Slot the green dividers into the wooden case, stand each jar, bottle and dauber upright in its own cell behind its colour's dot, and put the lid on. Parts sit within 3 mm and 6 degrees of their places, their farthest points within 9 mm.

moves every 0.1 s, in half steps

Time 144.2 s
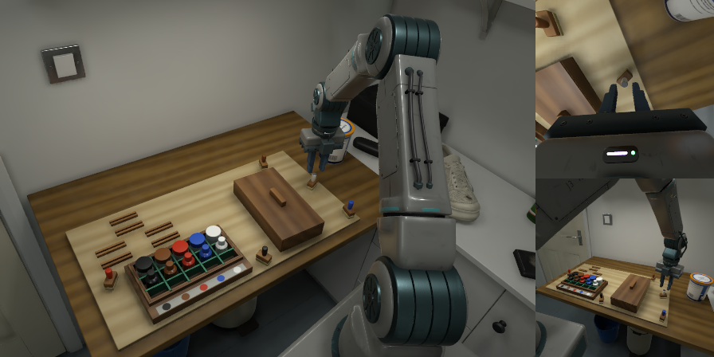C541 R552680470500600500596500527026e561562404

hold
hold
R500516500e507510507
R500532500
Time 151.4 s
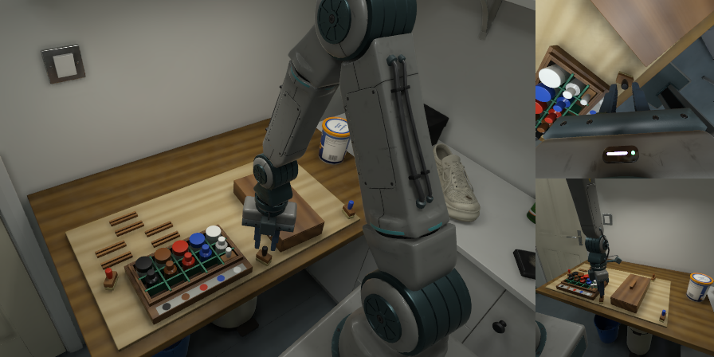C541 R516683400500600500599500490025e535541375

R500522500
R500510500
R500504500
hold
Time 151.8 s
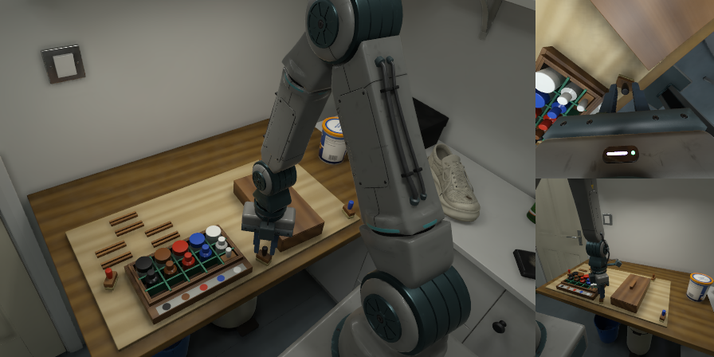C541 R516686400500600500599500490025e533543378

R502500499500502500484
hold
hold
hold
R498494501500498500500
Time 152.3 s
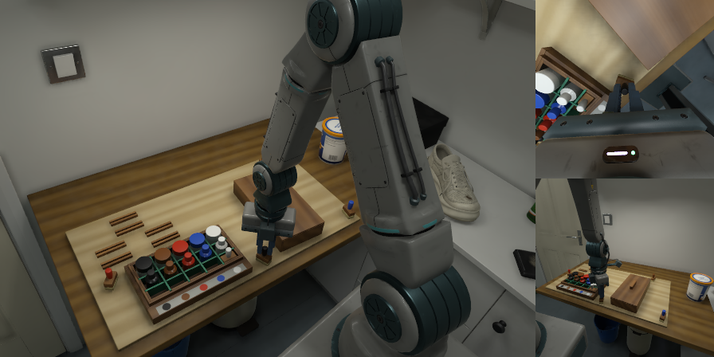C541 R517686400500600500599500489013e533543377

R497476499500494500496
R492454496500488500500
R478434486500478500500
R462422479500468500500
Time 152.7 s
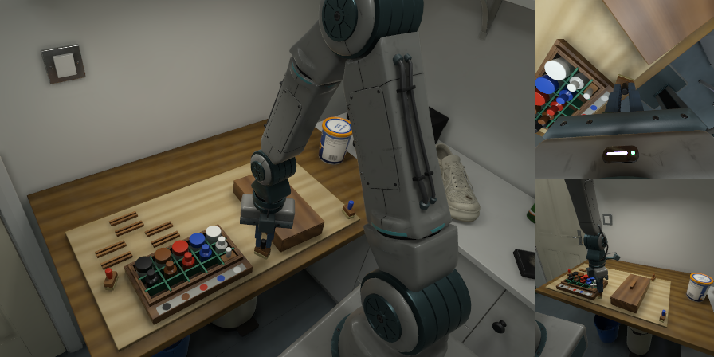C541 R514677399500600500600500499012e537537371

R448434472500464500500
R440452468500462500500
R433470465500462500500
R432480463500464500500
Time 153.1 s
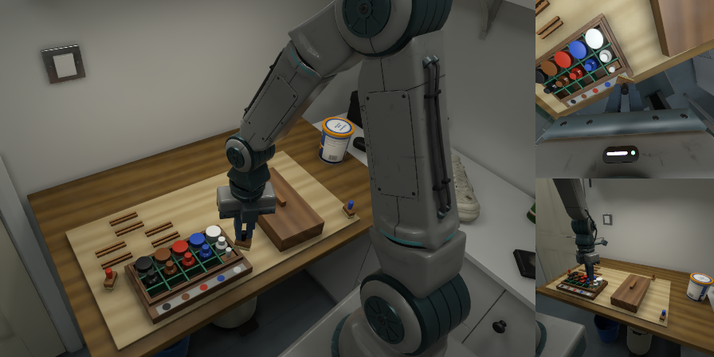C541 R501666393500600501597500526012e538532361

R432488463500464500500
R433494465500462500500
R432498463500462500500
R432502463498464501500
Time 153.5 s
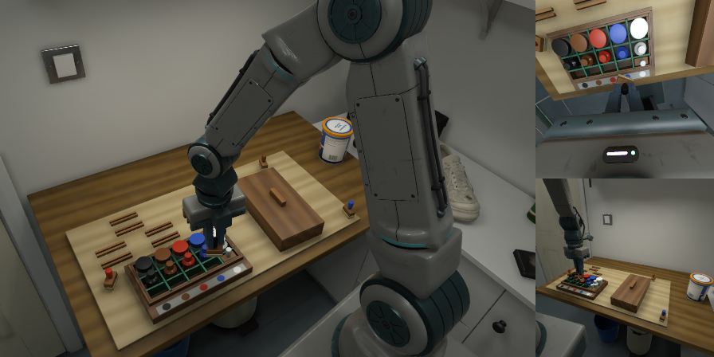C541 R485664384500600501584500555012e531534359

R432506463498464501500
R433508465500462500500
R433512465500462500500
R435520464500464500500
